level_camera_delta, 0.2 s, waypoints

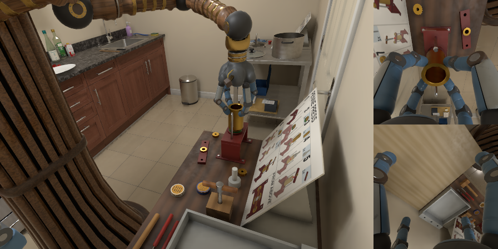R -269 222 38, 0 100 0, 43 0 90, 195, tips 0 -110 179, 109 0 179, 0 109 179, -109 0 179. L 145 395 714, 0 100 0, -94 0 -34, 51, tips 0 35 178, 35 0 178, 0 -35 177, -35 0 177. Camera 590, -5 53 85, 100 10 0

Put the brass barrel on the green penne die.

R500500500500500500500 L499500501500500500485t500482491i472500486m500526487r526500487
